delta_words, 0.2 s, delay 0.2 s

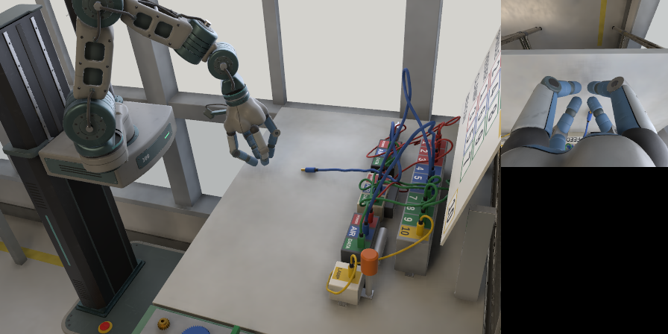R -63 730 1041, 22 97 -9, 91 -17 39, 22, tips 0 -21 157, 20 0 158, 0 20 157, -20 0 157. Base. Camera 1634, -7 59 81, 99 12 0

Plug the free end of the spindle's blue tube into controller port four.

R right 73 up 41 near 21 tipaway 4 cw 5 tipleft 9 open 7t500497500i504500500m500504500r497500500 B500500500
